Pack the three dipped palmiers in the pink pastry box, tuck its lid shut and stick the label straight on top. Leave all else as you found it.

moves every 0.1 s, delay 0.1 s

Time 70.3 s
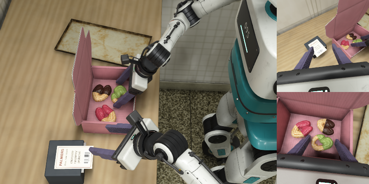C556 R481769428449586504507500600094e547731490 L473723358435564540552500585070e571697282

R504455500
R505453502499502498494
R504457507495506495500
R503464512492511493487e487486497
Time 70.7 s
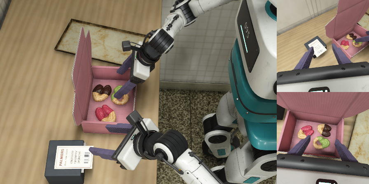C556 R483749428450587503509502600094e541726488 L473723358435564540552500585070e571697282

R501473517489515490500e487482507
R500480520487517488491e487477517 L500500500500501500497
R499483521487519487500e490477521 L498499503499506499500
R499483520486519487492e493480520 L496496506498512499500
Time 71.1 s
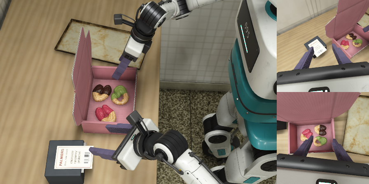C556 R484738436464593497533516593073e536717494 L473723359435565541553500585070e570696282

R499483520486518487500e497483520 L494496507498516499500
R499483520486518488492e499486519 L494496508498517499500
R500482520486519488500e500486519 L494494508497518499491
R499483520486519487494e502484522 L495495508497519498486
